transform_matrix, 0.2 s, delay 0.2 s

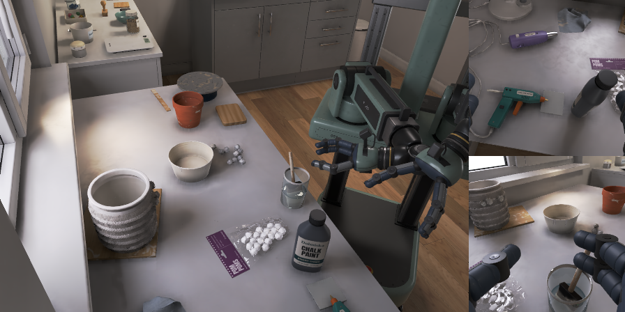R 468 -201 222, 9 -97 -23, -100 -10 0, 50, tips 0 -34 146, 12 33 147, -12 33 146. L 655 -4 297, 60 -48 -64, -62 -79 0, 126, tips 0 75 145, 12 -74 147, -12 -74 147. Camera 1303 -96 853, -72 -30 -62, -41 91 3
right matrix: 0.022 -0.995 0.094 0.468 -0.225 -0.097 -0.970 -0.201 0.974 0.000 -0.226 0.222; gripper: 0.050; thumb: 0.000 -0.034 0.146; index: 0.012 0.033 0.147; middle: -0.012 0.033 0.146
left matrix: 0.503 -0.618 0.604 0.655 -0.394 -0.786 -0.476 -0.004 0.769 0.002 -0.639 0.297; gripper: 0.126; thumb: 0.000 0.075 0.145; index: 0.012 -0.074 0.147; middle: -0.012 -0.074 0.147

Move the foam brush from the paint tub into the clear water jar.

right matrix: 0.058 -0.993 0.105 0.478 -0.454 -0.120 -0.883 -0.184 0.889 0.004 -0.458 0.229; middle: -0.012 0.034 0.147
left matrix: 0.503 -0.618 0.604 0.655 -0.394 -0.786 -0.476 -0.005 0.769 0.001 -0.639 0.297; index: 0.012 -0.074 0.146; middle: -0.012 -0.073 0.147
